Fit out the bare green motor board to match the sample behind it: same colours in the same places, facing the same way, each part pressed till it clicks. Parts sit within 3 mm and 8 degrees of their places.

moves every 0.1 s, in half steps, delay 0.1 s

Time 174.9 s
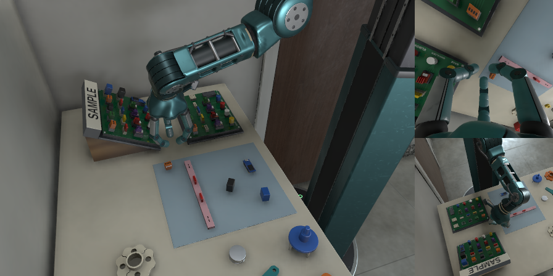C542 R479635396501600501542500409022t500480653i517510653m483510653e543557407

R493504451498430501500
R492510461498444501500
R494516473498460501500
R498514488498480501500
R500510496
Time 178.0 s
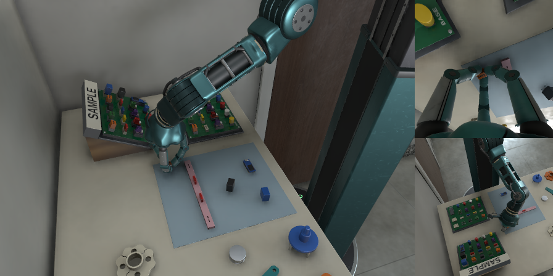C542 R478647388500600500581500442008t500486653i509505652m488507653e543557406

R498466504500510500500
R499434510500524500500
R499432519499546498500
R501454530501566497500t500508496i492495495m511493494
R496474534501576497500t500509496i491495494m512492493
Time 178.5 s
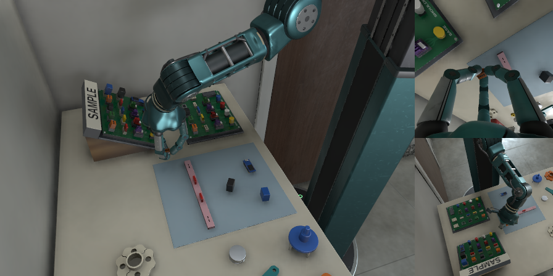C542 R478635392501600500561499421008t500486653i509505652m488507653e544558407

R495490535501578497500i490495494m513491492
R496498534501578495500m513491493
R498500533502578496500m512491493
R499498535502576496500i491495495m512492493
R500500537501576497500m512491493
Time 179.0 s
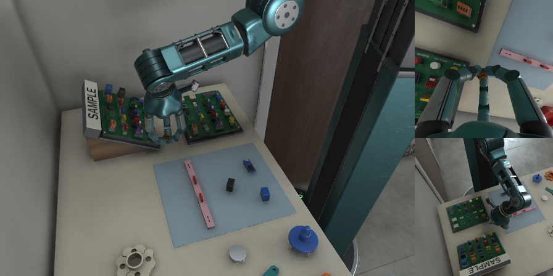C542 R477634400502600499497499400008t500486653i508505652m488507653e534554406

R499498535501576497500m512491493
R499500535502578496500m512491493
R497500536502576496500m512491493
R499500535501576497500m512491493
R502498536501576497500m512491493
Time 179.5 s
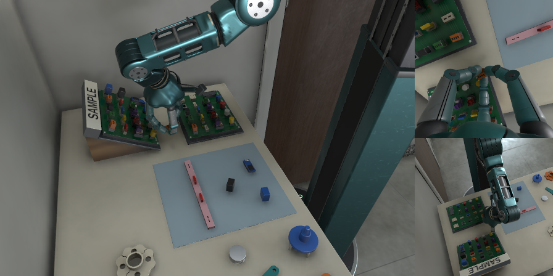C542 R477634409503600498435501424008t500486653i508505652m488507653e523550409

R502498536502578496500t500510495m512491493
R500500537502578496500m512491493
R502500536502576496500m512491493
R502500536501576497500m512491493
R502500536502576499500m512491493
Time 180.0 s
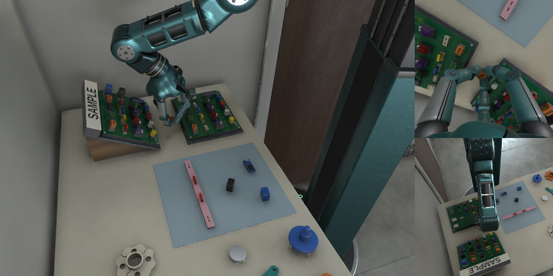C542 R478634418504600497401504483008t500487652i508505652m488507653e517547417

R503500537502576496500m512491493
R505498536502576496500m512490493
R503498537501578497500m512490493
R506500535501578497500m512490493
R505500536502578496500m512490493
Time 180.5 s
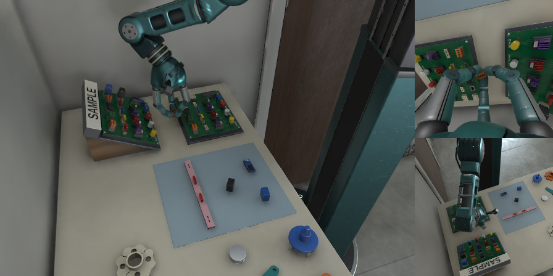C542 R479634428504600495413506549008t500487652i508505652m488507653e518547427

R506500535503576498500m512490493
R506500535503576498500m512490492
R508502534501576497500m512490492
R508500534501576497500i492495495m512490492
R506500535503576498500m512490493
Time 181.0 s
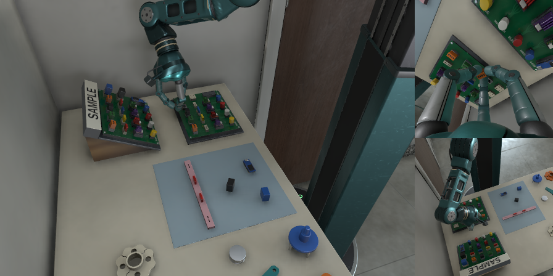C542 R480634436504600494464507593008t500487652i508505652m488507653e527551432

R508500534503576498500m511490493
R510500534501578497500m511490493
R510500534501578497500m512490493
R510502534503576498500m512490493
R511504531503574498500m512490493
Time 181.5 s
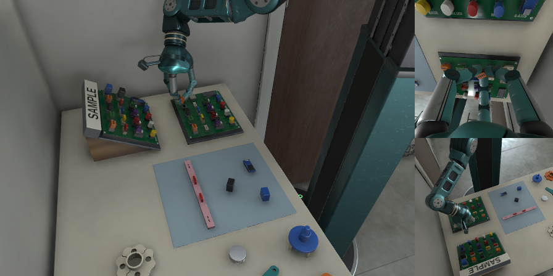C542 R482634445503600494531505595008t500487652i508505652m488507653e539555432

R510506529503568498500m512490493
R508514523502554499500i492496496m512490493
R506522515502536499500m512490493
R504520507500518500500m512490493
R499512503m512490492
